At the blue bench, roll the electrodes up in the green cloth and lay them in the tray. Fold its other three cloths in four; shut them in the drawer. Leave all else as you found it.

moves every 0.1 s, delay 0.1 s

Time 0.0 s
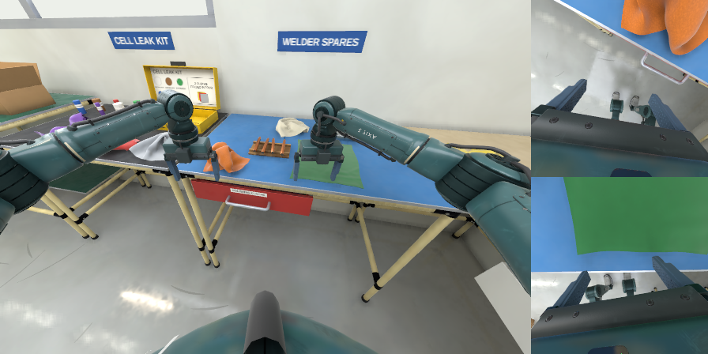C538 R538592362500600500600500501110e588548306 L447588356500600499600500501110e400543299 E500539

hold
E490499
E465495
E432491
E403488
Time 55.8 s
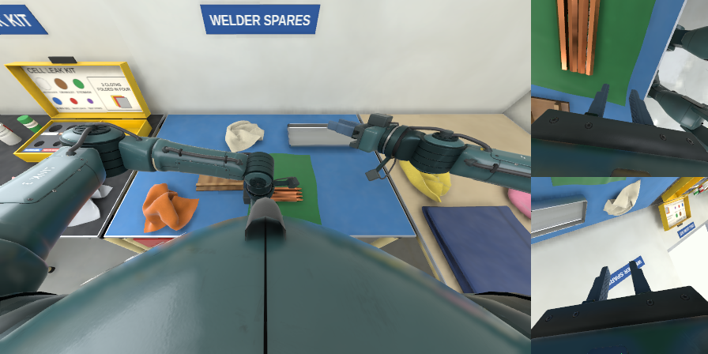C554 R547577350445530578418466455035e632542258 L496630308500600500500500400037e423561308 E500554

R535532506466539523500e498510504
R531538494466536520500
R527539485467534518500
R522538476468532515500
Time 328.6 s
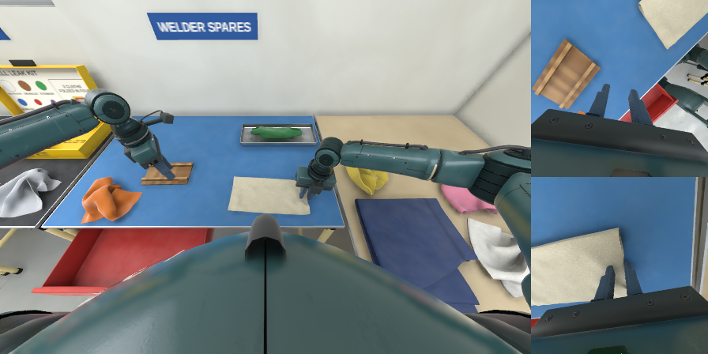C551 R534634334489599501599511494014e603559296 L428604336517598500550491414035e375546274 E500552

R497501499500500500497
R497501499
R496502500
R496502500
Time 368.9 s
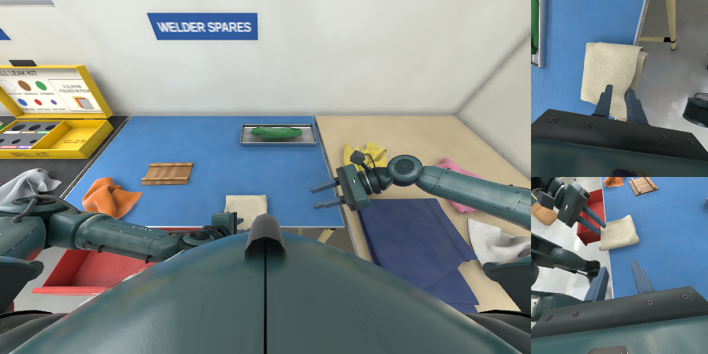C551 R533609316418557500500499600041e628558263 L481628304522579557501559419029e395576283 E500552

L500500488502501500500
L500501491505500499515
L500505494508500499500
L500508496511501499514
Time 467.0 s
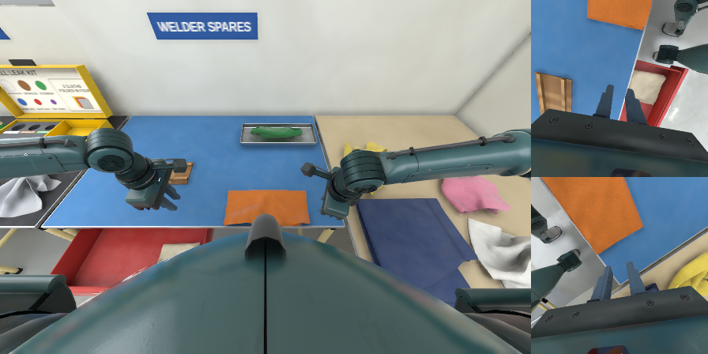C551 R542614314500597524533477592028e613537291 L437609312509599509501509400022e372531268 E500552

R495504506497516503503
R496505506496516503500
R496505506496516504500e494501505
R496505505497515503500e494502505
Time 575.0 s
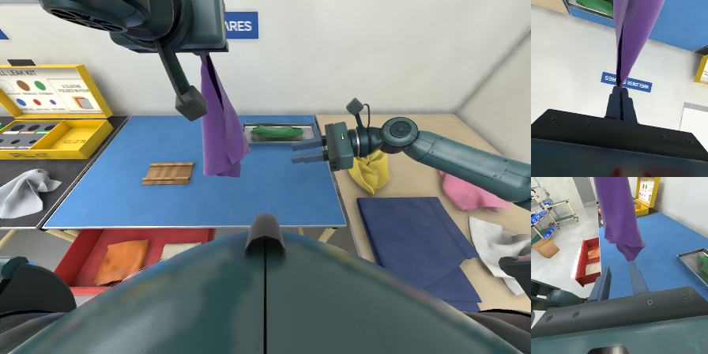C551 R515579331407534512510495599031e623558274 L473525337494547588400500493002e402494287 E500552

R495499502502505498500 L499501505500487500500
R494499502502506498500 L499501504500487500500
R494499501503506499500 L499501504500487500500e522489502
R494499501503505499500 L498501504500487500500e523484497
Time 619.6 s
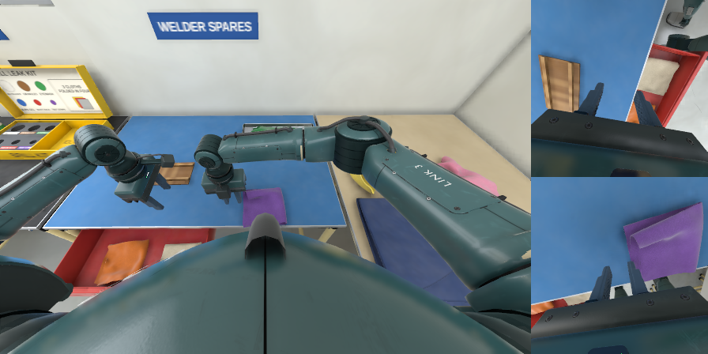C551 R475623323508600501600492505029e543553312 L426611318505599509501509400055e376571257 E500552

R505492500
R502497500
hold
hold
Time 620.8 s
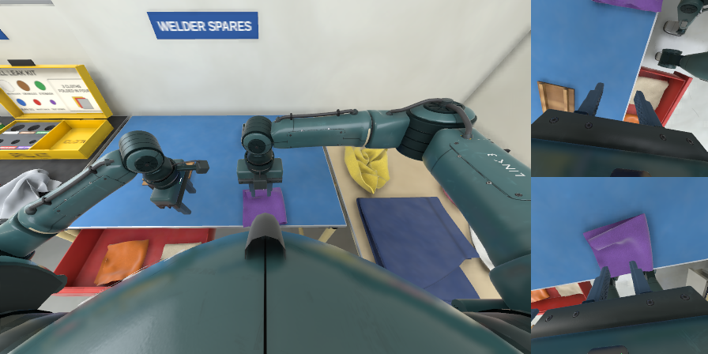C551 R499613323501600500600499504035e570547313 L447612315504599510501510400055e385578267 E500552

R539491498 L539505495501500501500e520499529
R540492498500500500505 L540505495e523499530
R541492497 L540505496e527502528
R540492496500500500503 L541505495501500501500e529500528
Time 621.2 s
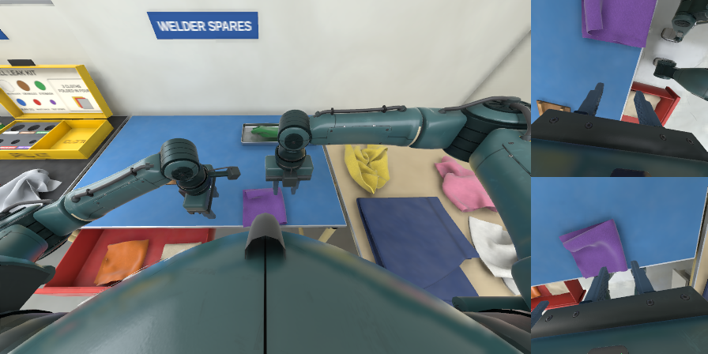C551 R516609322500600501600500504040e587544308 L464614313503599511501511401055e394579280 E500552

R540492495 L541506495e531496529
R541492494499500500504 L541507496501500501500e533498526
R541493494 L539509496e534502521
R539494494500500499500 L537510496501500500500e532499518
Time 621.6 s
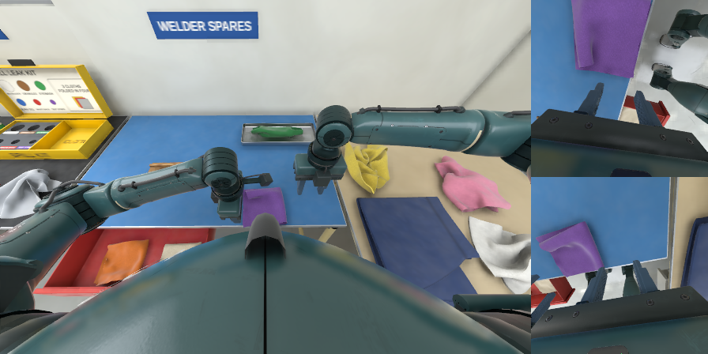C551 R533605320499600500600501504047e603542300 L482617311501599512501512401055e407579291 E500552

R536495493 L534513496501500500500e531501513
R531495494500500499503 L531517496e530507507
R524497495 L525522496500500500500e523511501
R517498497 L517524497
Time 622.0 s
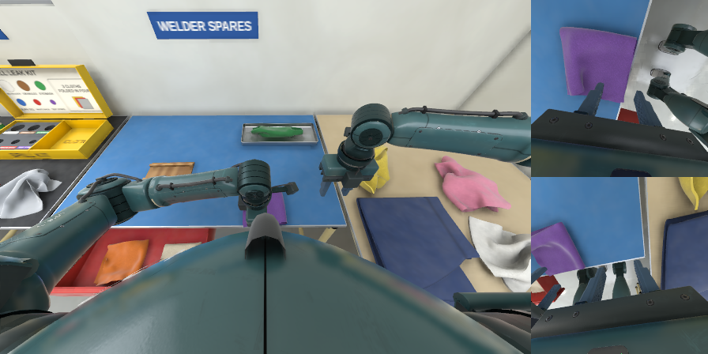C551 R548603317500600500600500504050e615539289 L496624309500599513501513401055e421580297 E500552

R509499498 L508521498
L502516499
L499508500
hold
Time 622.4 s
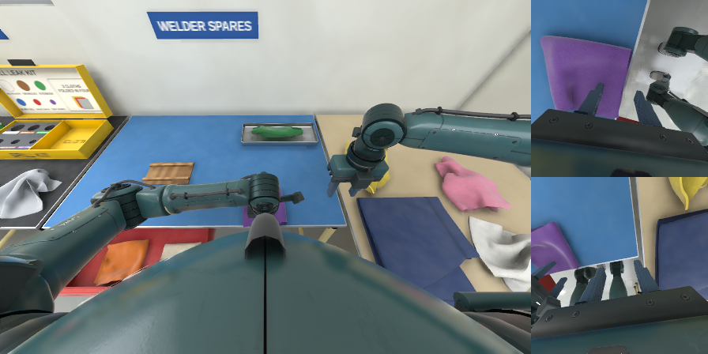C551 R551603316500600500600500504050e619539285 L499632309500599513501513401055e425583296 E500552

L500500500
hold
L500501500
L500504500
L500507500
L500508500
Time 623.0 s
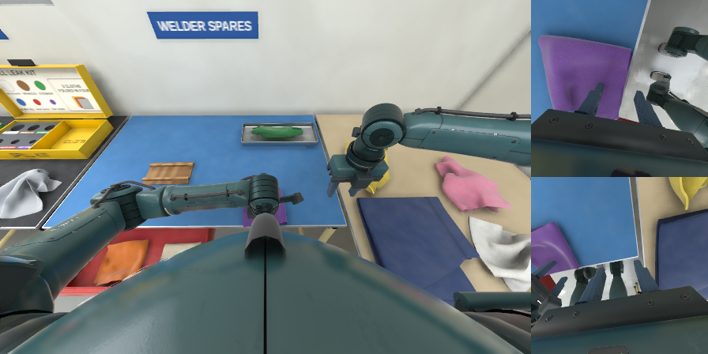C551 R551603317500600500600500504050e619539285 L499633309500599513501513401055e424584296 E500552

L500507500500500500494
L500504502
L500504503499500500492
L500503503
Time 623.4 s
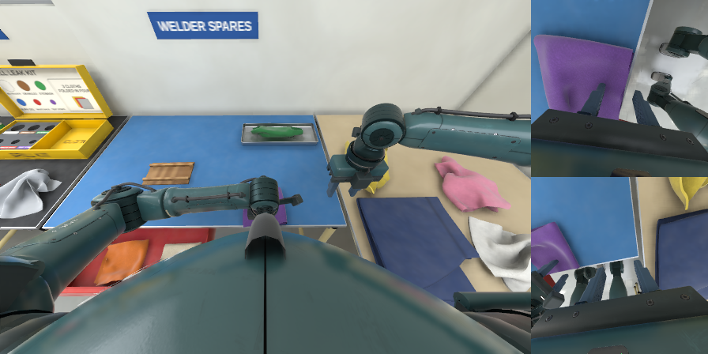C551 R551603317500600500600499504050e619539285 L499635310500599514501514401045e425584295 E500552

L500503502499500500496
R500500501 L500503502497500500500
L500503501494500500500
L500502501492500500500
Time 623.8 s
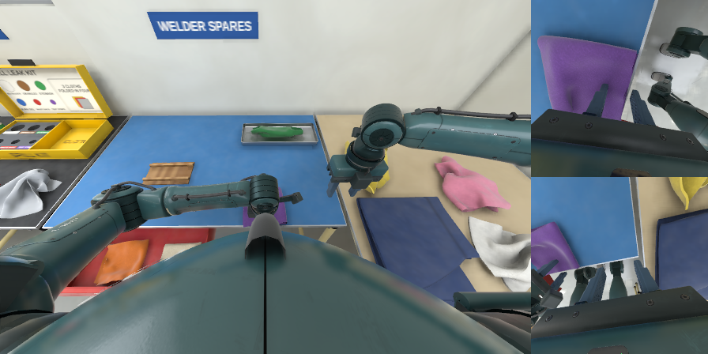C551 R551603317501600500600499504050e619539285 L499634311500599512501512401040e425584296 E500552

L499502501491500500494
L500503502493500500500
L500503501496500500490
L500504503499500500500
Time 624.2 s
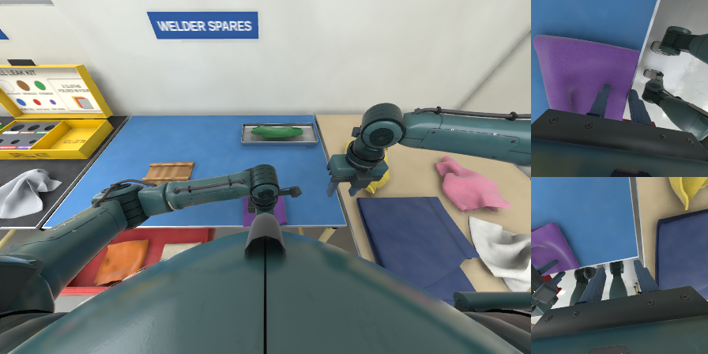C551 R551603317500600500600500504050e618539285 L499634311500600503501503400034e425584296 E500552

L500504502500500500495
L500504502
L500504502499500500493
L500504503500500500500
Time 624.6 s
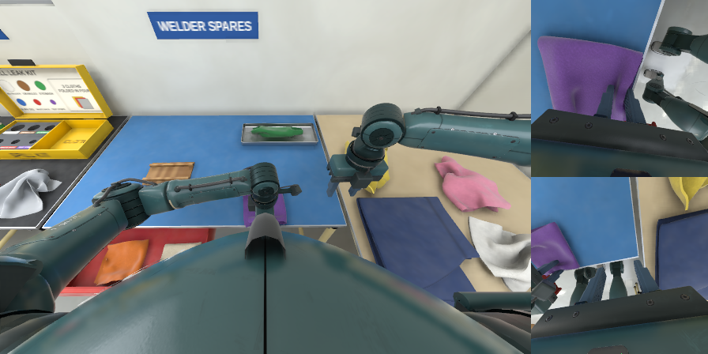C551 R551603317500600500600499504050e618539285 L499634313500600503501503400016e426583297 E500552

L500504502500501500495
L500504503
L499504504501500500494
L499503505501500500494
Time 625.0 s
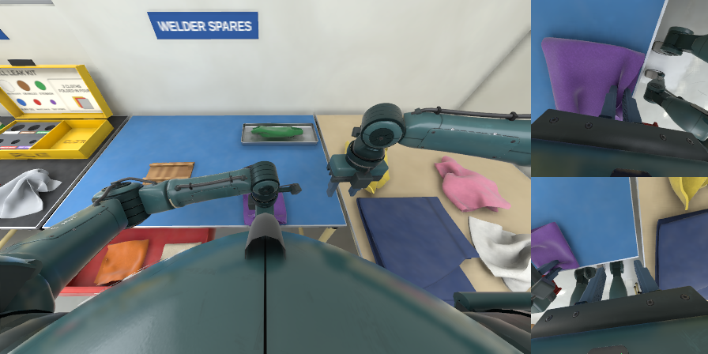C551 R551603317500600500600499504050e619539285 L499634314500600503501503400012e426583297 E500552

L499503504500500500495
L500502504500500500495
L500501503500500501495
hold
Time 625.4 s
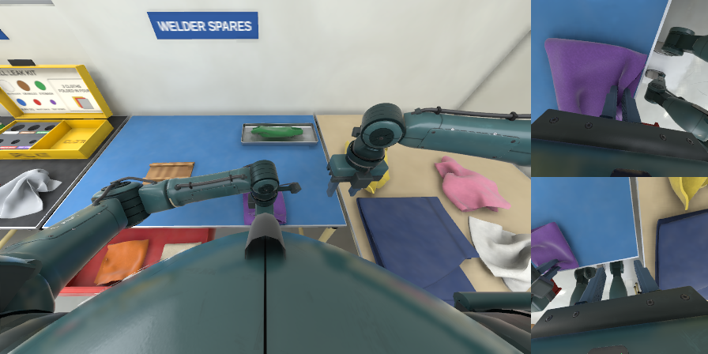C551 R551603317500600500600500504050e618539285 L499634315500600504501504400010e426583297 E500552

hold
hold
L500500500507500499500
L500499499513499500500
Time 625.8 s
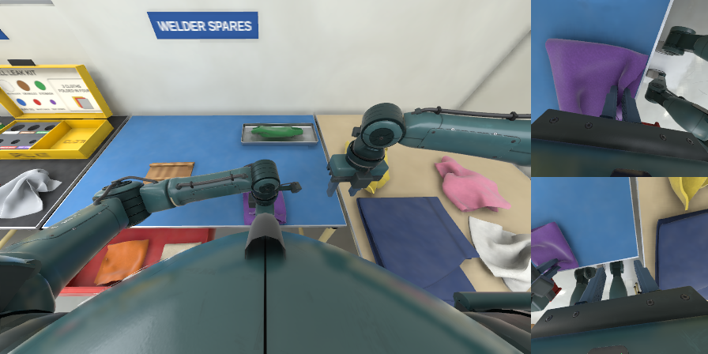C551 R551603317500600500600500504050e618539285 L499634315500600505501505400010e425583297 E500552

L500499499515500500500
L500499499514500500500
L500500498511500500500
L500501496508500500500
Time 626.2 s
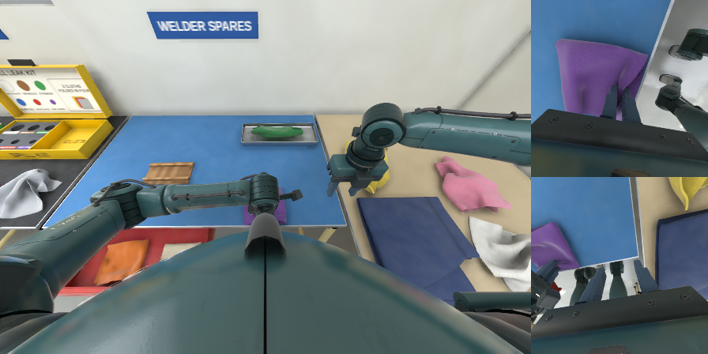C551 R551603317500600500600500504050e618539285 L499633315500597524501524403010e424583296 E500552

L500501494
L499501492
L499501492
L500501492
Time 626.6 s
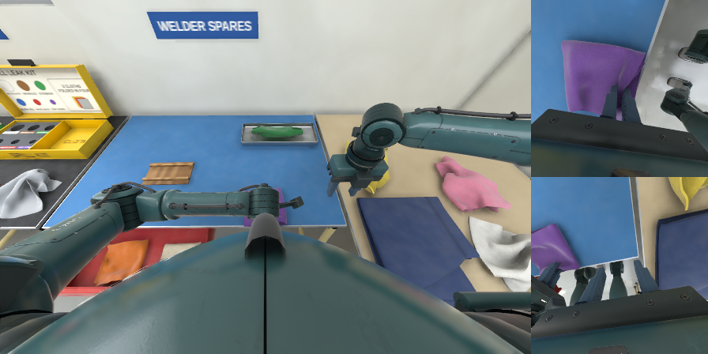C551 R551603317500600500600500504050e618539285 L499633313500595531501531405010e424584295 E500552

L500501493
L500501493
hold
L500501499
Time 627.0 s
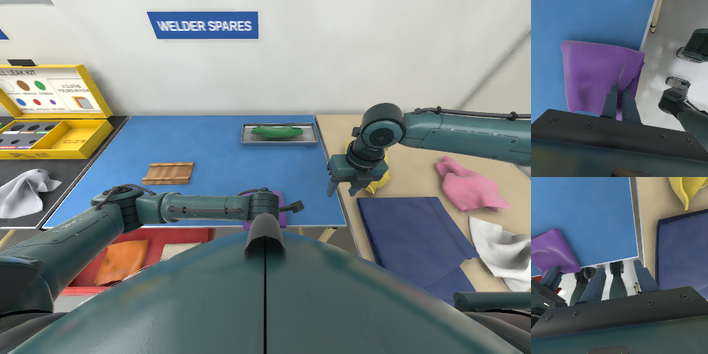C551 R551603317500600500600500504050e618539285 L499633310500595531501531405010e424585295 E500552

hold
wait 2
L500498498500500500510
L500497496500500500518
L501495496
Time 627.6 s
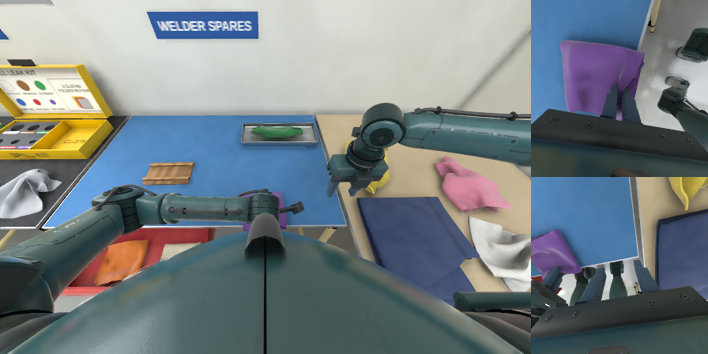C551 R551603317500600500600500504050e618539285 L499633309500595530501530405012e424585295 E500552

L501495496500500500519
L500496496
L499497496501500500515
L500499495502500500500
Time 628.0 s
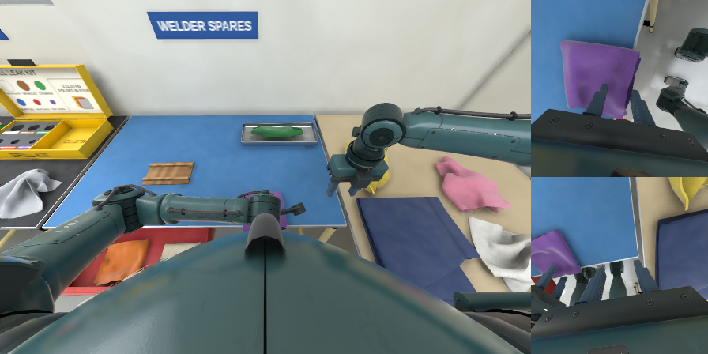C551 R551603317500600500600500504050e618539285 L499631307500595530501530405041e425585295 E500552

L500501495504500500511
L500503496507500500500
L500505497509500500500
L500508497510500500500
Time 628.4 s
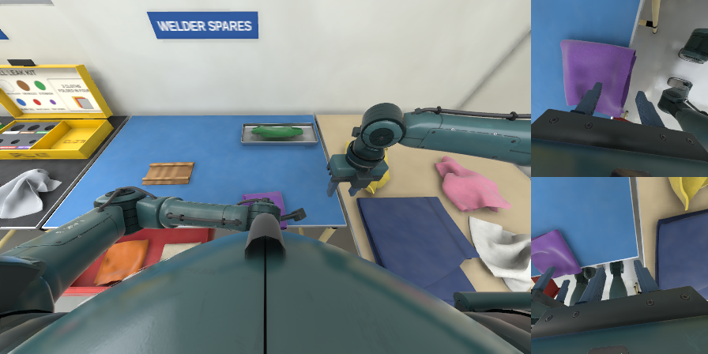C551 R551603317500600500600500504050e618539285 L499631305500593536501536407060e425586294 E500552

L500509498510500500500
L501505500507500500500
hold
L500500500
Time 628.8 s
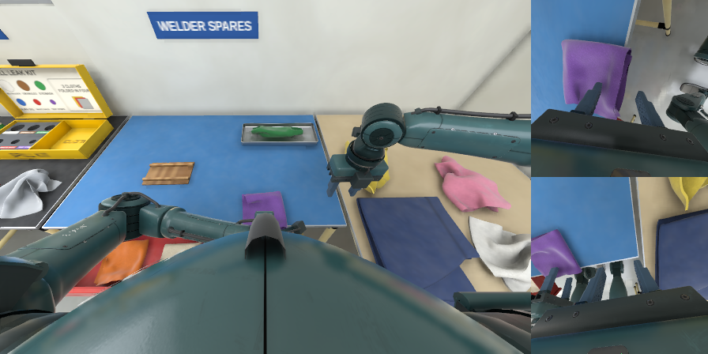C551 R551603317500600500600500504050e619539285 L499634305500588548501548412060e426588293 E500552

hold
hold
hold
L501504498502500500497
L503507497504500500500e505502500
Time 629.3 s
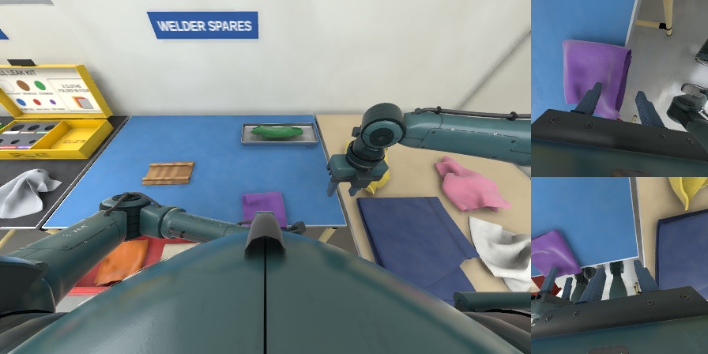C551 R551603317500600500600500504050e618539285 L499634305500587549501549413060e426588292 E500552

L503506499505500500490
L501503504506500500479
L499501506505500500500
L499499506503500500486
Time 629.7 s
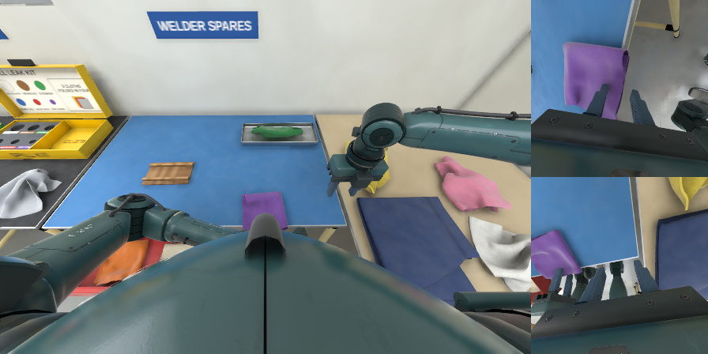C551 R551603317500600500600500504050e618539285 L500636305500583556501556417037e427589292 E500552

L499498505499499500500
L499499504495500501494
L499499504490500501500
L499499503486500500497
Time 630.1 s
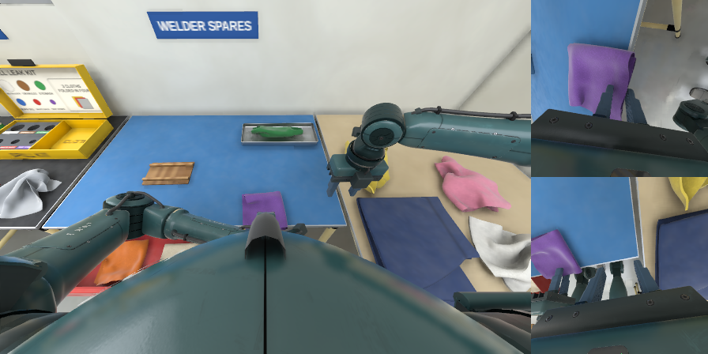C551 R551603317500600500600500504050e618539285 L500635307500585553500553415022e427588293 E500552

L500499502484500500500
L500499500483500500500
L500499500482500500500
L500498500483500500500
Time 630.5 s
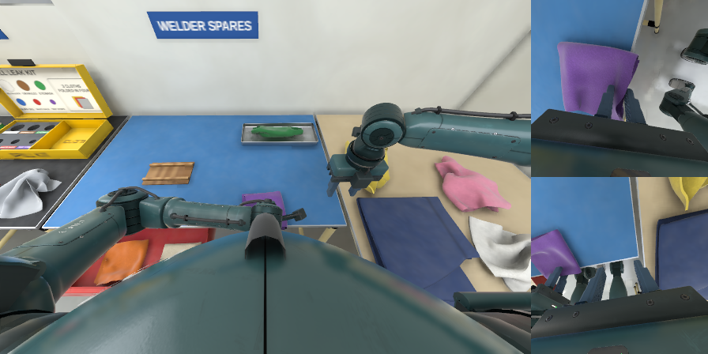C551 R551603317500600500600500504050e618539285 L500634307499595532501532405020e425586294 E500552

L500498500484500500500
L500498500486500499492
L500499501491500499500
L500500503496500500491
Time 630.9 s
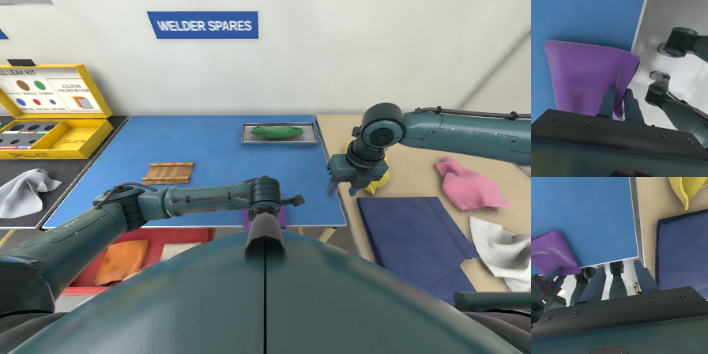C551 R551603317500600500600500504050e618539285 L500633308500599511501511401014e425585295 E500552

L500500504498500501493
L500499504499500500493
L500499503500500500494
L500498501501500500494
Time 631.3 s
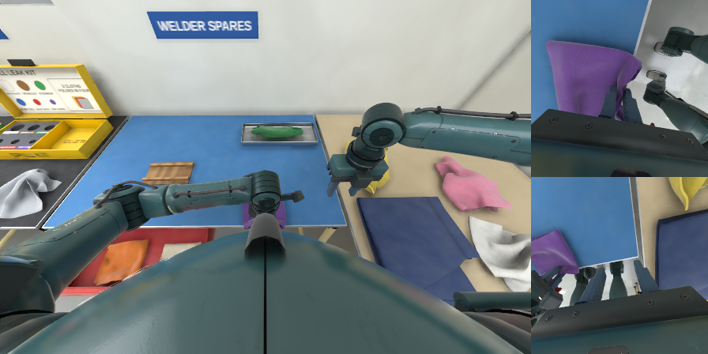C551 R551603317500600500600500504050e618539285 L500633309500600508501508400013e426584296 E500552

L500498500
L500498500500500500500
hold
hold
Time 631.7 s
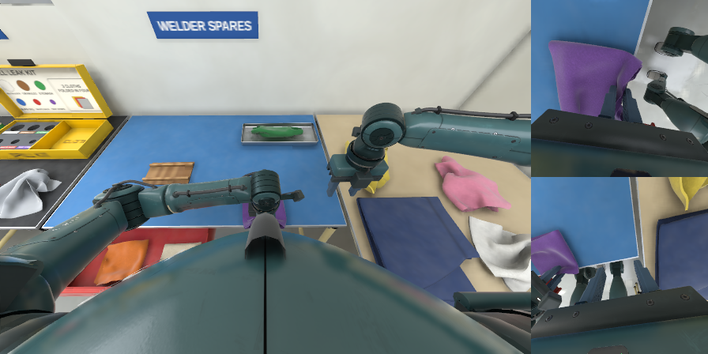C551 R551603317500600500600500504050e618539285 L500632309500600509501509400013e426584296 E500552

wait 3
L500498500
L500497501
L500496501
L500497501
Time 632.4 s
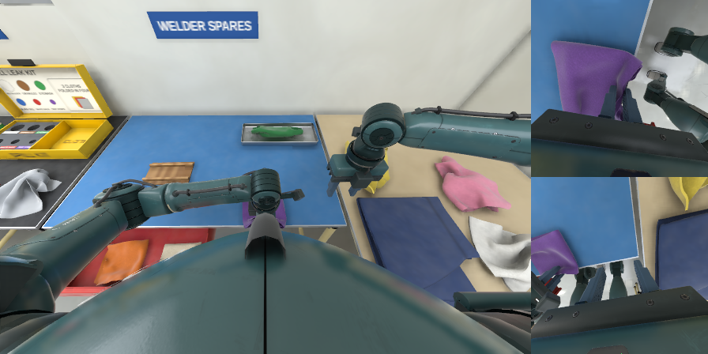C551 R551603317500600500600500504050e618539285 L500631309500600509501509400013e426584296 E500552

L500497501
L500497501
hold
hold
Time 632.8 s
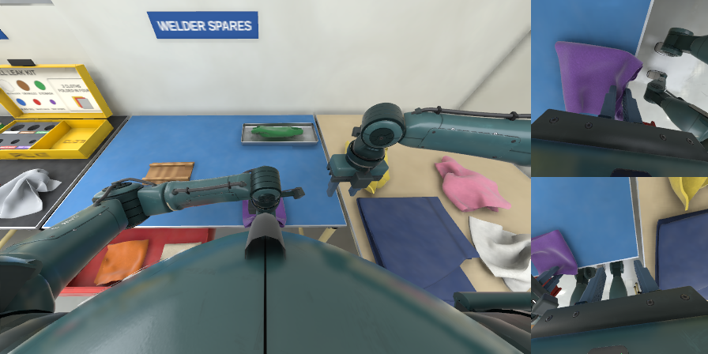C551 R551603317500600500600500504050e618539285 L500630310500600509501509400013e426583297 E500552

hold
hold
hold
L500497501
L500493504
